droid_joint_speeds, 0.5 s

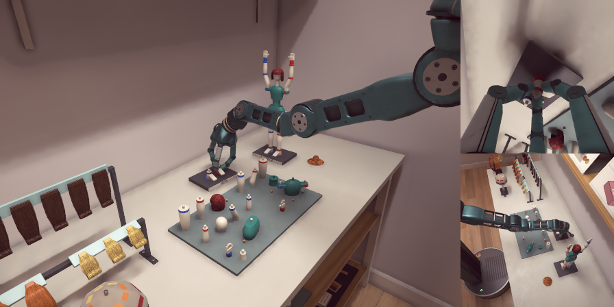R joints 10 55 32 24 -44 164, 728 -49 47, 12 23 -97, -99 3 -12, 13, tips 0 -14 151, 14 8 152, -13 7 152. Torso joints 598. Base. Camera -10 674 596, 61 -66 -44, -74 -67 -2

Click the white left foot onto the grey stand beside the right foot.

[0.00, -0.05, 0.15, -0.04, -0.10, 0.06, 1.00, 0.000, -0.010, 0.007, 0.007, 0.005, 0.010, -0.010, 0.006, 0.008, 0.000, 0.000, 0.000, 0.000]
